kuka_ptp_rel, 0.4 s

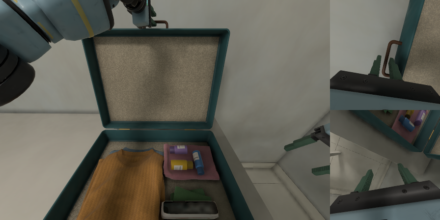R joints 152 95 -108 121 -75 85 78, 394 -414 215, 24 30 -93, 71 59 37, 70. L joints 145 8 -85 44 -108 47 125, 775 48 572, 92 -29 -27, -28 0 -96, 22. Torso joints 398. Base. Head 0 34. Camera 205 0 521, 83 0 -56, 0 -100 0

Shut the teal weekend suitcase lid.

L: PTP_REL {A1 -0.74, A2 -2.40, A3 0.57, A4 -4.72, A5 1.05, A6 -1.09, A7 -3.00}
